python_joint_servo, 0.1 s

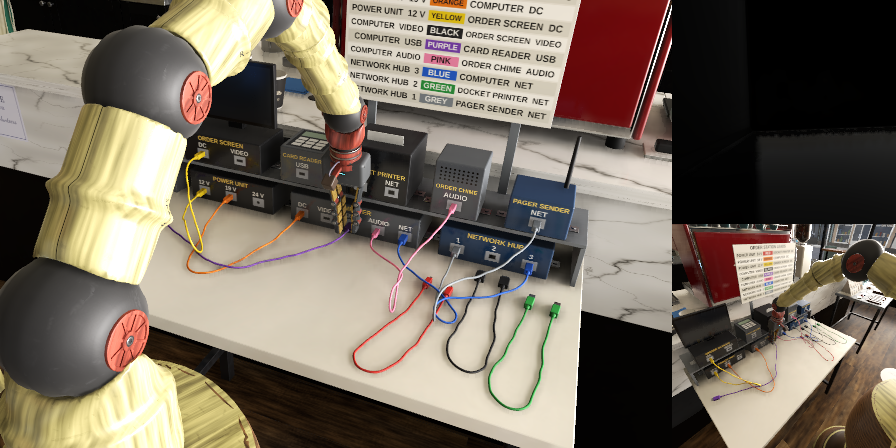R joints -24 39 25 68 0 36 0, 719 306 48, 17 8 -98, 40 -92 0, 20. Torso joints 171. Base. Camera -83 -434 682, 62 60 -51, 71 -70 3
arm.servo_j([-0.417, 0.686, 0.434, 1.195, 0.003, 0.628, 0.008])
arm.gripper.move(0.020)
torso.move(0.171)
base.move(0.000, 0.000, 0.000)

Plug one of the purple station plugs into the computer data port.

arm.servo_j([-0.416, 0.688, 0.433, 1.194, 0.004, 0.629, 0.006])
arm.gripper.move(0.027)
